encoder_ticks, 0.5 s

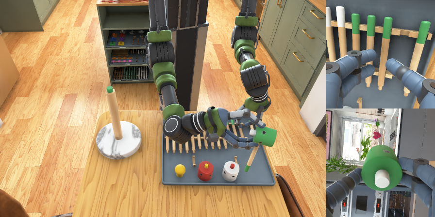R joints 9 23 63 128 -78 60, 719 -108 1213, 60 80 -6, 13 -17 -98, 42, tips 0 -29 145, 12 30 146, -12 30 146. L joints -27 17 85 -28 -104 -88, 525 20 1010, -7 -21 -97, 31 92 -22, 13, tips 0 16 145, 12 -15 147, -12 -15 147. Torso joints 816. Base. Camera 1083 -509 1762, -68 23 -69, 31 95 0
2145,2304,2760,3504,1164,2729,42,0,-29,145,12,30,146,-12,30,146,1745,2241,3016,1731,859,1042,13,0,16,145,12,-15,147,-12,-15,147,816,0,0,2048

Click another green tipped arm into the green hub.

2145,2304,2760,3505,1164,2729,28,0,0,134,12,4,138,-12,5,138,1744,2239,2955,1740,917,1074,13,0,15,145,12,-15,147,-12,-15,147,816,0,0,2048
